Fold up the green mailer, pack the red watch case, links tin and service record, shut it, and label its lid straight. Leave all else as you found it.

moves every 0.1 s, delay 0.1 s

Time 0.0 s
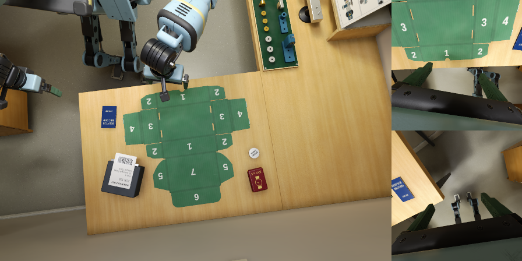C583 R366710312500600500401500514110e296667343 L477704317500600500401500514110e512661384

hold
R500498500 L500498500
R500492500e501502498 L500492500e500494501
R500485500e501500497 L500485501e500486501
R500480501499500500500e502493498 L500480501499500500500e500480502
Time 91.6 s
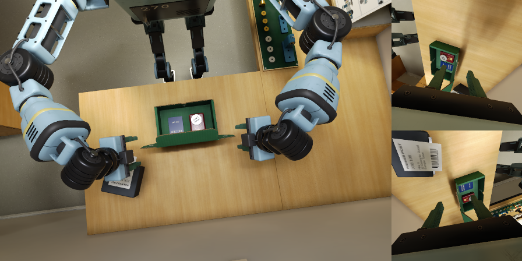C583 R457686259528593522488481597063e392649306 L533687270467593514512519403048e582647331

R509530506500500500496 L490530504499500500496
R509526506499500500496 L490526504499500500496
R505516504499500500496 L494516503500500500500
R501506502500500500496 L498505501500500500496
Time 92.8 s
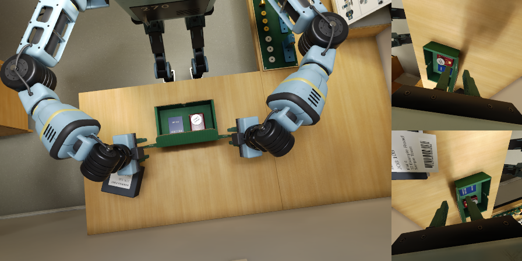C583 R460698262529594521488482598041e391655306 L529698271467594513512518402027e584653331

R500502503499504501497 L499502503500496499497
R500500506498511502497e487494505 L498500506498489498500e511493508
R500498508496516502497 L498498508497483497497
R500498509496518502497 L498498510497481497500
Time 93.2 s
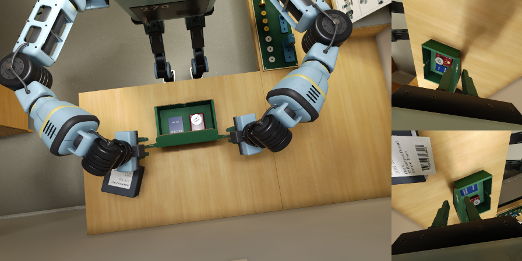C583 R460698265529595512505486599033e386653307 L528698274469595504531514406021e588651334

R500500509496519502497 L498499509497482497497
R501499508496519501497 L497499508497482498500
R501499509496518501497 L496499508497482498497
R501500510497518501497 L496500508497482498500
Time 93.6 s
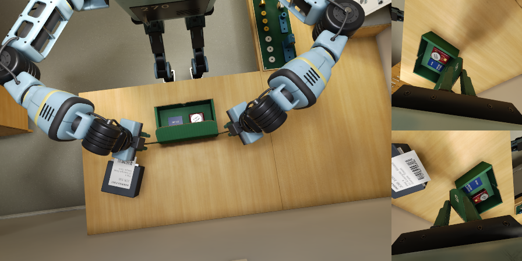C583 R461698268528596500530491595029e380651310 L527698277472596493552509415015e593648339

R502499509497518501497 L496499508497481498497
R503499508497519501497 L495500508498481498500
R503500508496519501497e496492503 L495500507497482499497
R503501508496518500497e498491503 L495500507497482499500e502491503
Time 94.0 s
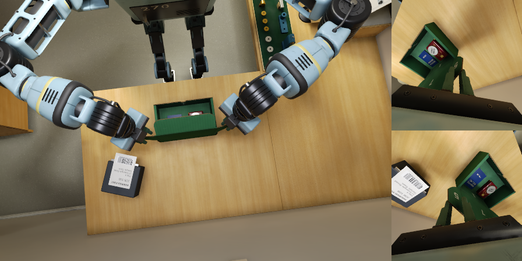C583 R462698272525596485558498582022e378648312 L525698281479596480576503435010e595646341

R504501508497518500500 L495500507497481499497e499489502
R505500508497519499497 L494501506497481499500e497491500
R505501507497519499500 L494502505497481500497e497494499
R505502506497518499497 L493502505497481500500e494492497
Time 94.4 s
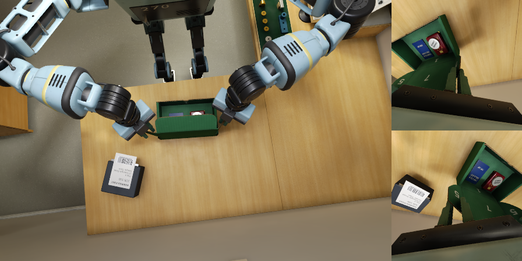C583 R463698275521595476576500565019e378645312 L523698283486595472589499455002e594642341

R505502506497518499500 L494502504497481500500
R506502506497519499497 L493503504497481501500
R507502505497519499500 L493503504497482501500
R506502504496519498497 L492503504497482501507
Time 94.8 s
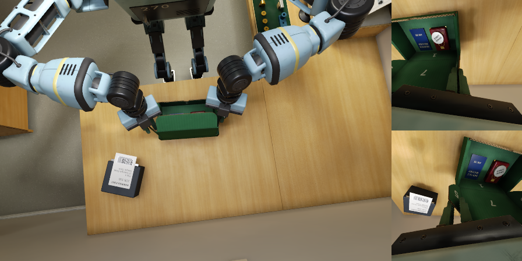C583 R466699278513593465592502539012e382643311 L520699285497592462599498486002e591639340

R506502504496518498500 L492503503498482502500
R506502504497518498497 L491503503498482502500
R507502504497519497500 L491504503497483502500
R507503502497519497497e516497495 L492504502497483502500
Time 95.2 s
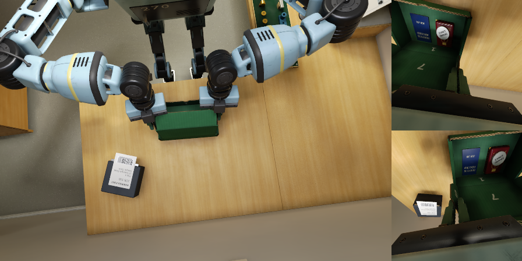C583 R468699280506590457599499512004e387642309 L517699287506590457599500514002e586638336

R506504501495514498500e514496496 L493505501495487502500
R502504500495507499500 L496505501496494501500
hold
R500503498501501501497
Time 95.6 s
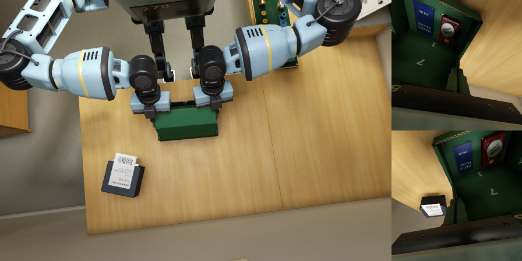C583 R469699281504588452600498503002e390641308 L516700287510588453597502523002e583637335

hold
hold
R500501499500500500507 L500500499500500500500
hold
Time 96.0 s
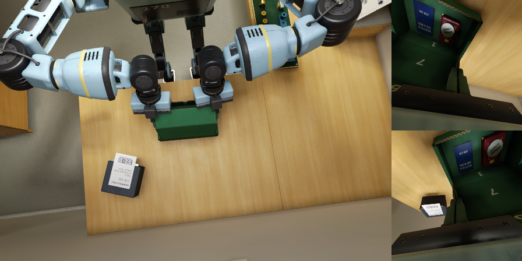C583 R469700281503588452600498503002e390641308 L516700287510588453597502523002e583637335

hold
hold
hold
R500505498495501499500 L499505499495500500500
R500510496489501498500 L498509498489500499500
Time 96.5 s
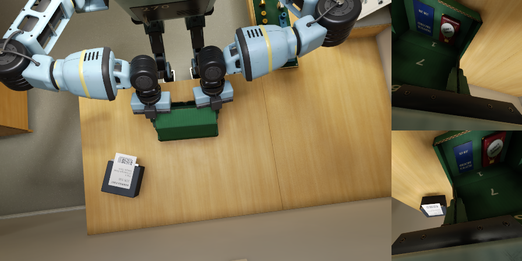C583 R469700280503587451600498503002e390641308 L516700287510587452597502523002e583638334

R501513496485501498500 L498512498485500498500
R501515494484501498500 L499514496483501498500
R501517493484501498500 L499516494483501498500
R502518491484501498500 L500516493483500498500e491515491
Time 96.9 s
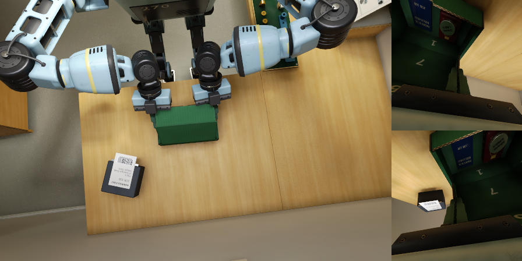C583 R469703279506569428600495504003e392645307 L516704285512570430597505522002e582642332

R502519491484501498500e512516494 L500516492483500498500e490515490
R501520490484501498500e513517494 L500516491483501497500e489518490
R502520488484501498500e514520494 L500517489482500497500e489521489
R502520489485500498500e517516495 L500516491483500497500e485520489
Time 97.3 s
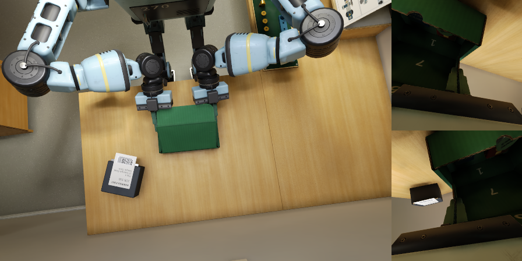C583 R470708276508549413600493506003e397652304 L516710283514551415598507520002e577650328

R500518497490499500500e523498496 L499514498488502497500e480501491
R499515504496499501500e525483498 L498510506494503497500e475483491
R499510504500499501500e518485500 L499506506499502497500e481484495
hold
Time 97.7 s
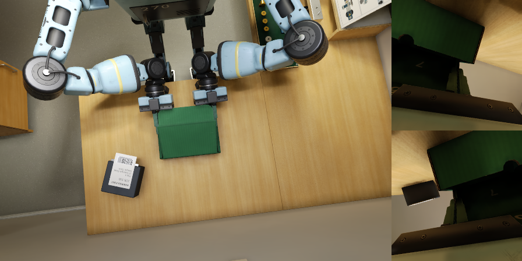C583 R470713276511533406599494509003e406649303 L517715283514535407598506517002e569648325

R500505499
hold
L499500500501500500540
L498500501501500500540
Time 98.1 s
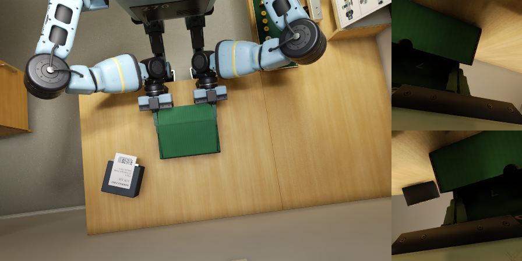C583 R470713276511533406599494509002e406648303 L517715283514535408598506517003e569647325

L498498505500500500540
L497493518500500500540
L500489529501500500527e499496501
L519489524e515490509
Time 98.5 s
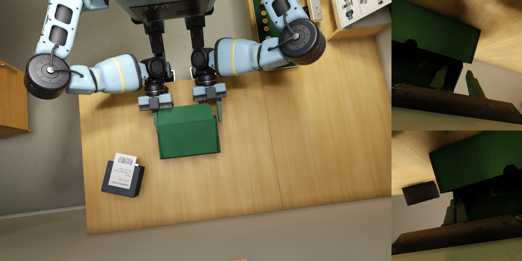C583 R470713276511533406599494509002e406649303 L515712288514536408598506517059e568646325

L537492511501498502500e528479517
L537492503504493506500e527475519
L524489500507488509500
L512485499509487510500
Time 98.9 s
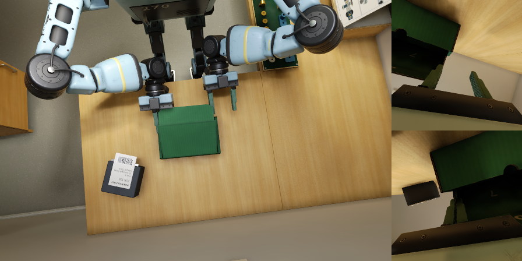C583 R470713276510533406599494508003e407649303 L528708294518541410597510524065e579638332

L507482497510487510500
L503481497510486510500
L501480496509486510500
L499480496509487511500e503485509
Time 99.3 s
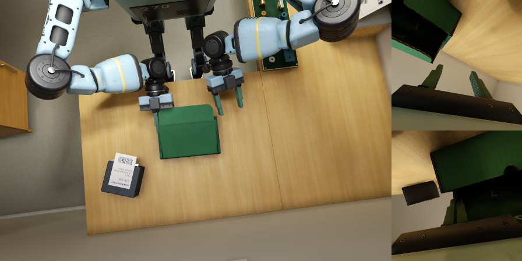C583 R470713276510533406599495509003e407649303 L531700293528556422587520545065e584633337

L497479495509487511500e501486507
L495481495509487510500
L492483495509486510500
L488488495509486510500
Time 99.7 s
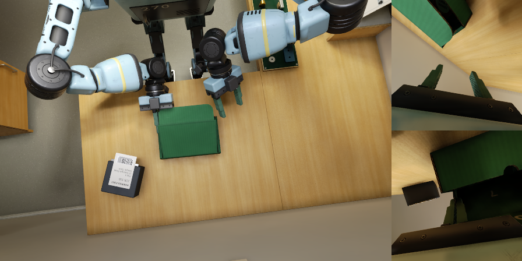C583 R470713276510534406599495509003e407649303 L529692291532570437572525564065e583629338

L484490494509487511500
L481495494509487511500
L480498495509487510500
L479500495509487510500
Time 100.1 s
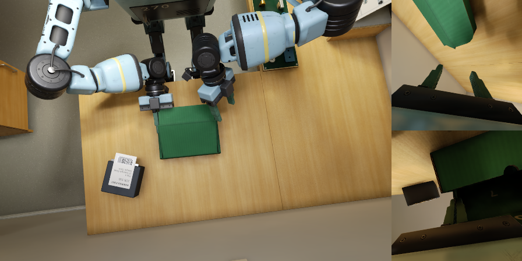C583 R470713276510533406599495509003e407649303 L522688289531583454553525581065e577629334

L479501494509486511500
L480500494509486511500e484503491
L480500495509487510500
L479500495509487510500
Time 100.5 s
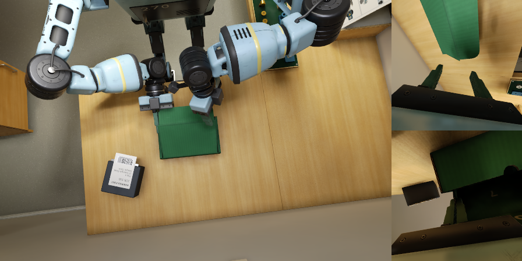C583 R470713276510533406599495509003e407648303 L513688287525592472531520593065e570631330

L480501494509487511500
L480501494509487511500
L480501495509487510500
L479501495509487510500
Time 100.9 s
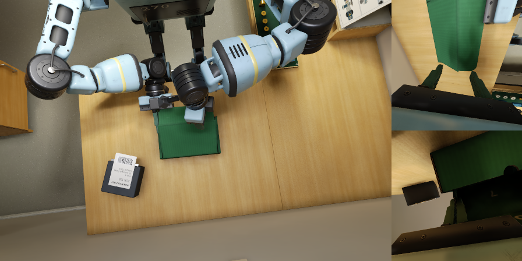C583 R470713276510533406599495509003e407649303 L504688285514598489509510599065e564635326

L480503494509487510500
L480513495507489509500
L481523496505492507500
L489528497503496504500
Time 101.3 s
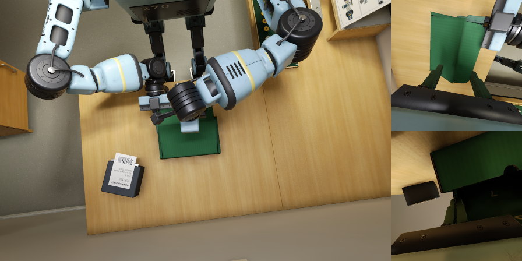C583 R470713276510533406599495509003e407649303 L495692283502600502491498600065e559641323

L496527498
L500517499
hold
hold
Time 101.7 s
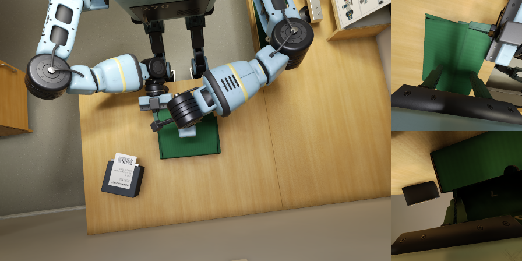C583 R470713276510533406599495509003e407649303 L493701283499600504489496599065e559645322

hold
R499504500503501500522
R498502505
R497494522
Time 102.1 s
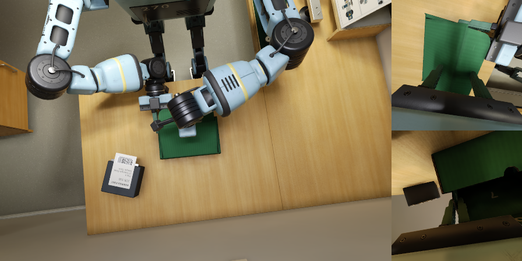C583 R469714277510535407600495508022e407649303 L493701283499600504489496599065e559645322

R492486537502500500500e499494500
R477490526504499500500e480489504
R464497504507499499500e455485510
R465501487512498499500e440479517
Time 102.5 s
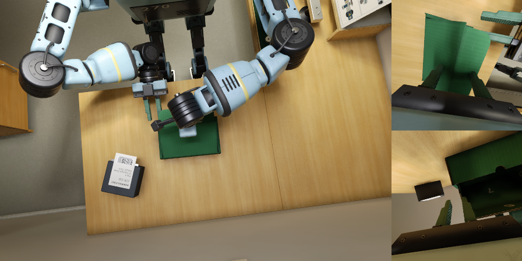C583 R459710286511543410599493509025e398645305 L494701283499600504489496599065e559645322

R476502478517497499500
R489500472519496498500e451488523
R497498469519496498500e460501519
R500499468519496498500e473504513
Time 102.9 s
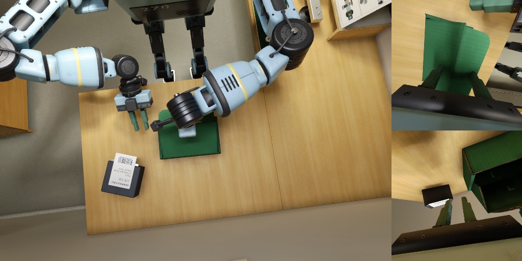C583 R454710273517565426599488512025e376640314 L494700283499600504489496599065e559645322

R501499468519496498500
R502500469519496498500
R505498469518496498500
R508502470519495498500
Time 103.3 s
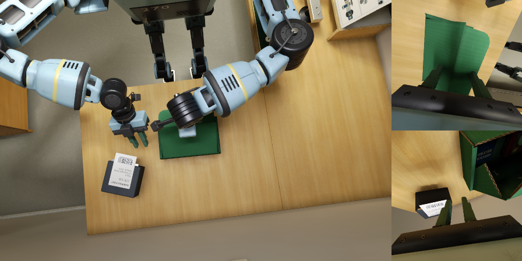C583 R455710260523582448597481513025e375637316 L493701283499600504489496599065e559645322

R511504471519496499500
R515506472519496499500
R518507475518496498500
R521509478518496498500
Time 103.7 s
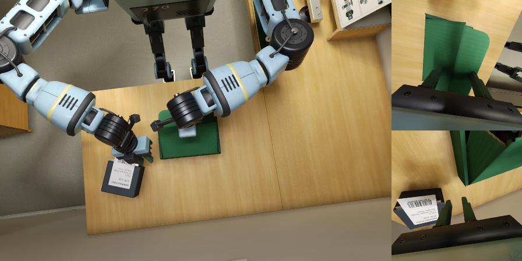C583 R462712248527593474596475512025e386641310 L493701283499600504489496599065e559645322

R523510481519496498500
R524512486518496498500
R523513491516497498500
R530517496511498499500
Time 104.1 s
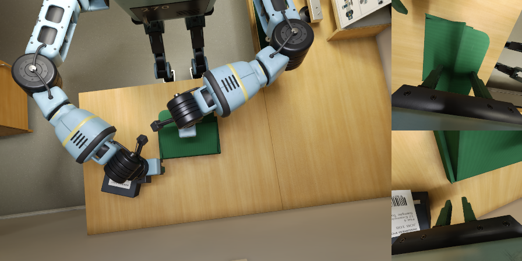C583 R471717243531595498595470511025e405653303 L493701283499600504489496599065e559645322

R538523501506499500500
R544527508
R543526514500500500500
R530517512
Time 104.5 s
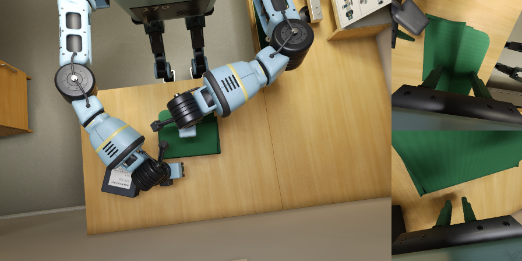C583 R489727246531595504594469510025e423661302 L494701283499600504489496599065e559645322

R512507504
hold
hold
R500500506500500500483 L502503503
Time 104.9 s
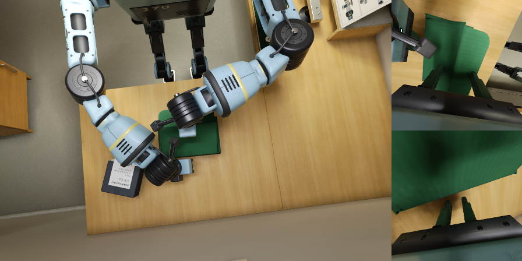C583 R492729247531595504594469510025e425662302 L494701283499600504489496599065e559645322

R500500511 L503506505
R499500511 L502510505
R499500509e492493500 L501514503
Re496494501 L501514501498501500500
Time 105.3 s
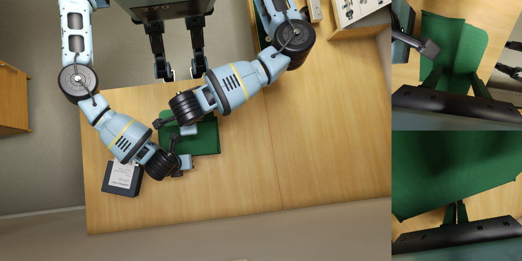C583 R492729252531595504595469510005e421660302 L494704285499600504489496599065e561647322

R500499501 L501512499496501499500
L501511498493500499500
L500509496491499499500
L500507494492500499500
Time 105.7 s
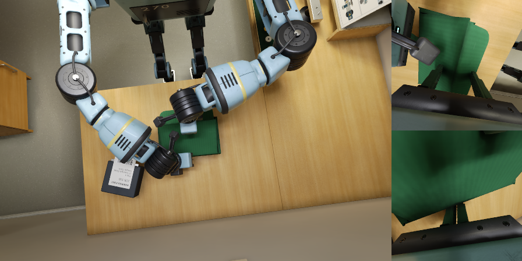C583 R492729252531595504595469510005e421659302 L494709284501600494489506599065e562647323

L500507492494500500500
L501507491497500500500
L502507490501500500500
L502506488504500500500
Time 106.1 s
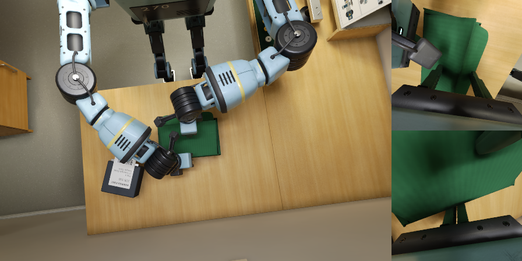C583 R492729252531595503595469510005e421659302 L495711281501600491490509599065e562648322

L501506488506500501500
L501506492502500500500
L501506496496500499500
L500506500492500499500
